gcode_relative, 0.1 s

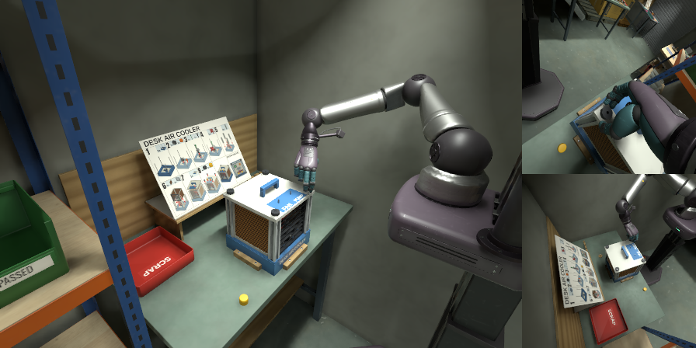R 450 -17 255, 1 -1 -100, -44 90 -1, 35, tips 15 22 124, 24 71 125, 6 72 125, -10 40 64, -21 38 57. Base. Camera 47 757 735, 56 -70 -46, -78 -63 1

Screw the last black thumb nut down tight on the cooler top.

G91 G1 X-0.8 Y0.2 Z-0.2 A0.1 B0.1 C11.7 S34.8
M100 (little) -0.4 0.1 1.6
